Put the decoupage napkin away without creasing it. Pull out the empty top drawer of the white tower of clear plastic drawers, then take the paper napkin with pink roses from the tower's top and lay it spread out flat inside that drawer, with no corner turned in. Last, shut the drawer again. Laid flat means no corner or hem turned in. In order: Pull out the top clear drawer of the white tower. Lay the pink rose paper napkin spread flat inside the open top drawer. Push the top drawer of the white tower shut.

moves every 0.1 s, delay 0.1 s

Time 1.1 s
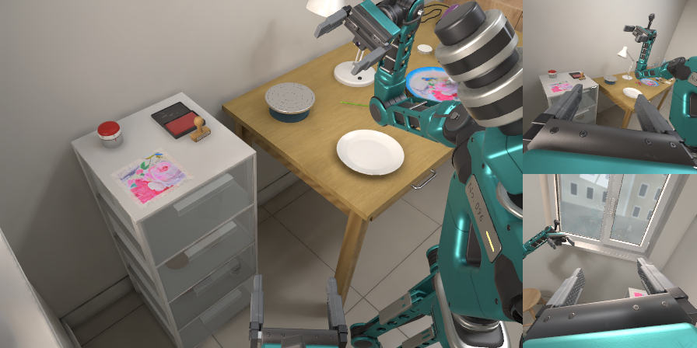C546 R538603430427509432435461565094e588671476 L516637326500507600600505499094e567680248

hold
R495503499502502500500 L497502506499499503500
R488507498504504499500 L492505516498498507500
R484510498505506498500 L487509526497496511500
R482511497506507499500 L483512533496495514500
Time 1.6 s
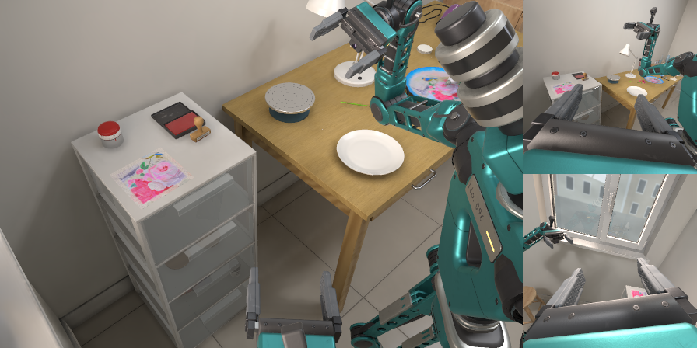C546 R534606429423514437438459567094e589670477 L512639333496510599599515502094e564681251

R482511497507507499500 L481513537495494516500
R481512498507507498500 L479513538495494517500
R482512497507507498500 L480513538495494517500
R482511497506507499500 L480513538495493517500
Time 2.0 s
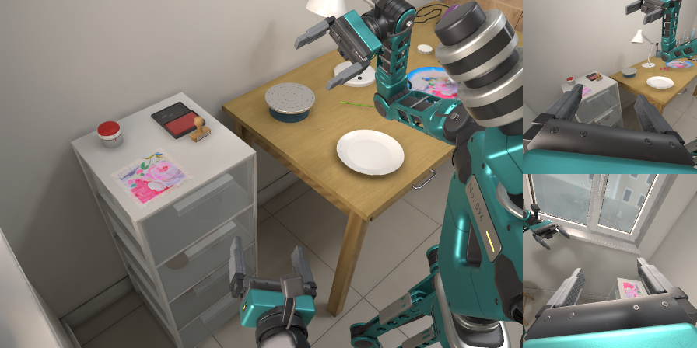C546 R526611427418522448444453568094e591666479 L504645350485515598592539508094e556682259

R482511497506508499500 L480513538494493517500
R482511498507508498500 L479513539494494517497
R482511497507507498500 L479513539495494517500
R481511497507507499500 L479513539494494517492
